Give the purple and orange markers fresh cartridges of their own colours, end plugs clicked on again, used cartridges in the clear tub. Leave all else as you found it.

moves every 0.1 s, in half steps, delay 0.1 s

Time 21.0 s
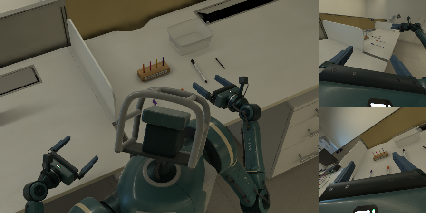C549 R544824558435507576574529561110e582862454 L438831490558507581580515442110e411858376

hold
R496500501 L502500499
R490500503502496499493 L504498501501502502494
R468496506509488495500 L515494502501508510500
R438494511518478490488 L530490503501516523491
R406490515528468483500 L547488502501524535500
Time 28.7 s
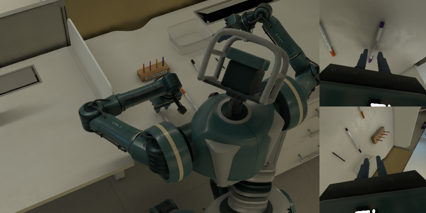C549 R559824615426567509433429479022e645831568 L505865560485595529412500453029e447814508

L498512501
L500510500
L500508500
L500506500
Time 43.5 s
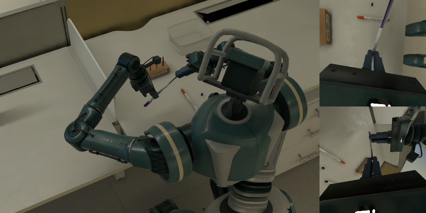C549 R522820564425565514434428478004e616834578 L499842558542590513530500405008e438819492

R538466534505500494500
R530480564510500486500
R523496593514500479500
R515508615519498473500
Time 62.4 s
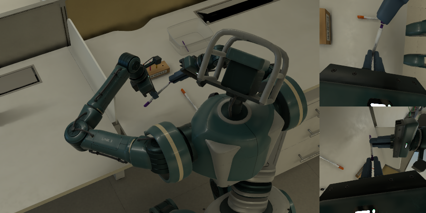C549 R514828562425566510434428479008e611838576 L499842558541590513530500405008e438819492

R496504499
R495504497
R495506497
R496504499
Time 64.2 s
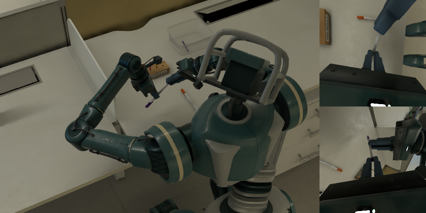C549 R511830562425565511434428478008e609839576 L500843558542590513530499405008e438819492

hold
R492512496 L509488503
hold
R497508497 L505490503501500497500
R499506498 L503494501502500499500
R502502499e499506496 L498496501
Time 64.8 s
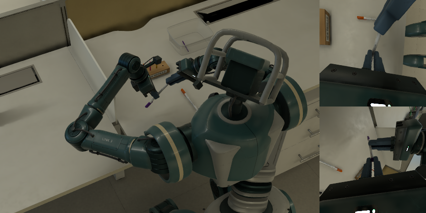C549 R511830561425566511434428478008e609839576 L500842558542590513530499405008e438819493

R504500501 L496500499500500500500
hold
R503498501 L496502499
hold
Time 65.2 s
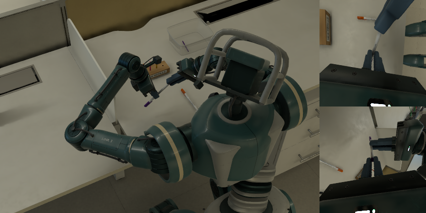C549 R511830561426566510434428479008e609840575 L500842558542590513530500405008e438819492

hold
hold
R503498501500500500512
hold
hold
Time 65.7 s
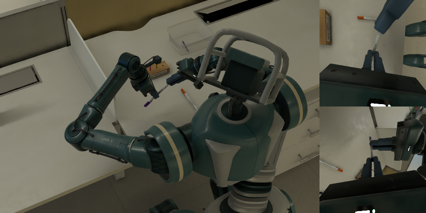C549 R511830561426566510434428479014e609840575 L499842558542590513530500405008e438819492

R503498501
hold
hold
hold
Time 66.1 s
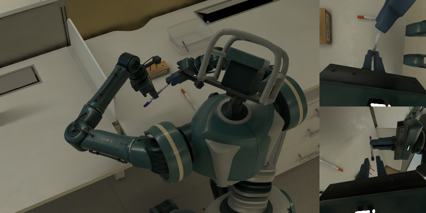C549 R512830561426566510434428479020e609840575 L499842558541590513530500405008e438819492

R501496502
R505492503 L500500500501502502500
R518484509
R529476520 L502502499501504502500
R541476544 L502506499504512507500
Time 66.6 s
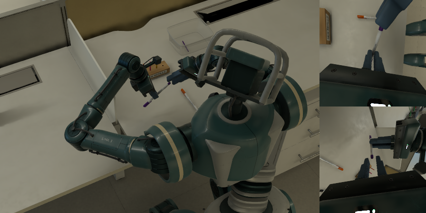C549 R514827563426566510434428479020e612838576 L499842558541590513529500404008e438819492

R549480569 L504510499506524513500
R552488593 L506516498508538520500
R552494605e562488491 L506522500511548528500
R551498610499500498500 L506522500514554531500
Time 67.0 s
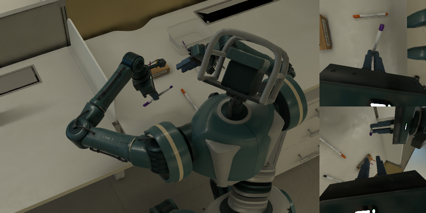C549 R524824579426566510433428479020e626834576 L500845558532594510508508401008e440818497

R549498604 L506522500514556531500
R538498582 L507522502515556533500
R525500553 L507524502513556534500
R513500527 L507522502513558534500
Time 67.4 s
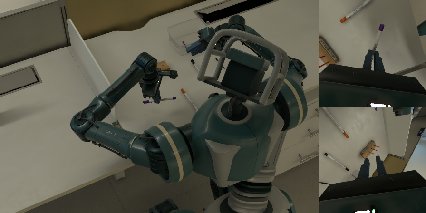C549 R533824598426567509433429479020e632831575 L502850558512599510465514407008e443816503

R504500511 L508522504514556531500
L508522504514556531500e510484518
L508522504514556531500
L508526504511550528500
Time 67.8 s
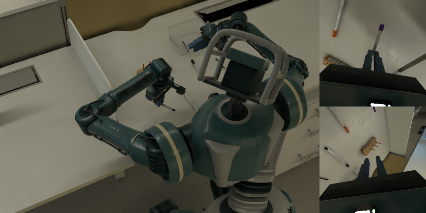C549 R534824601426567510433429479020e632831575 L503855559494598519428509431008e446813507

L508530504510542524500
L505538503507528515500
L503542501504514507500
L500534500
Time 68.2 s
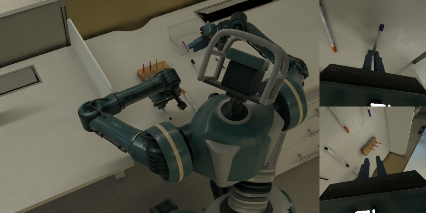C549 R534824601426567510433429479020e632831575 L504862560486595527412500453008e447815508

L500522500
L500512500500500500500
hold
hold
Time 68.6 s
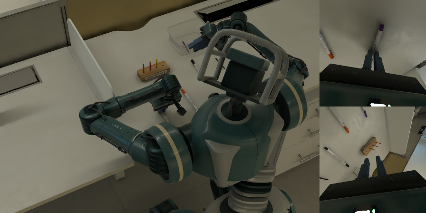C549 R534824601426567510433429479020e632831575 L504866560485595528411500454008e447816507

L500500500
hold
hold
L500500500500500500514
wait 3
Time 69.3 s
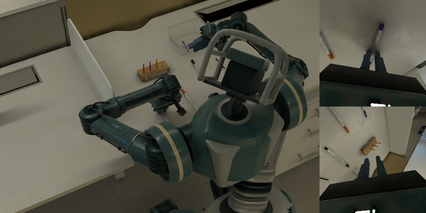C549 R534824601426567510433429479020e632831575 L504866560485595528411500454022e447816507

hold
hold
L500496500
L500490500
L505476503
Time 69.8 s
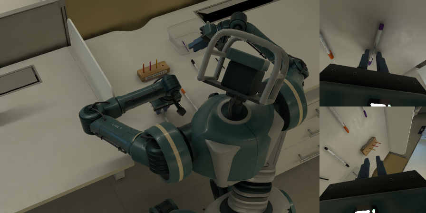C549 R534824601426567510433429479020e632831575 L504866560485595528411500454022e447816507

L513462507500500500503
L537458518
L560462532503500501503e550478553
L585474545e573480567
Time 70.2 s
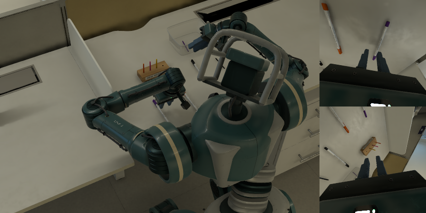C549 R534824601426567510433429479020e632831575 L512857563485595528411500454027e453812514

L597484549504500501500
L594500546504500501500
L575512538
L547530523503500501500
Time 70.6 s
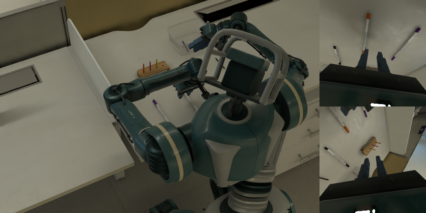C549 R534824601426567510433429479020e632831575 L530857573484594530411500454027e471812526

L523538512
L508530504
L503516501
hold
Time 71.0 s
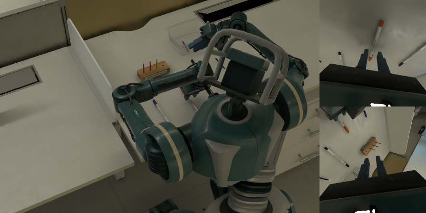C549 R534824601426567510433429479020e632831575 L533863574484594531411500454027e474815527

hold
hold
L498502501
L498506501
L498508501
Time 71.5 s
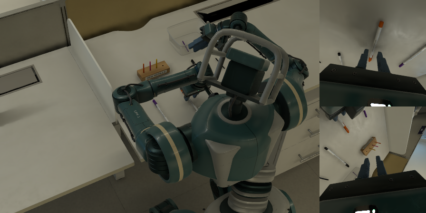C549 R534824601426567510433429479020e632831575 L533863574484594531411500454027e474815527

L501508502
L501508502
L500510500
L500510500
